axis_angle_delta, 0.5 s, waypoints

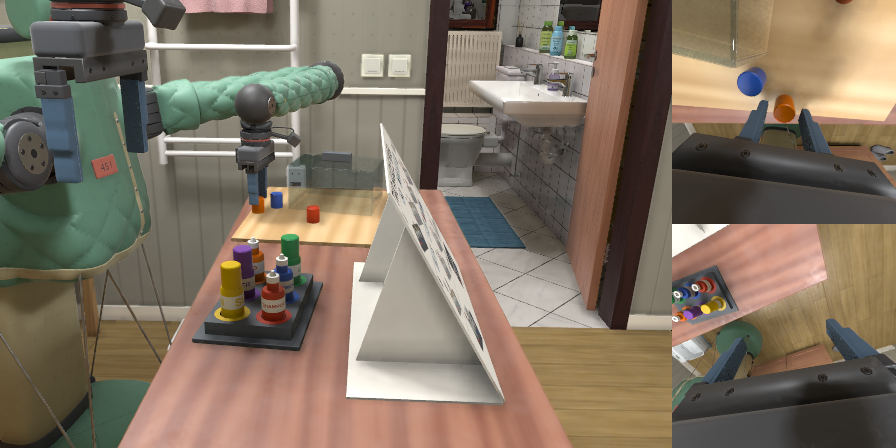R 557 -684 318, 0 0 -100, 0 -100 0, 110. L 459 66 46, 0 0 -100, -5 -100 0, 44. Camera 882 -1206 453, -18 93 -34, 98 19 1

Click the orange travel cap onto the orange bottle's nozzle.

right position: 0.0 0.0 0.0
left position: 0.0 0.0 -2.0
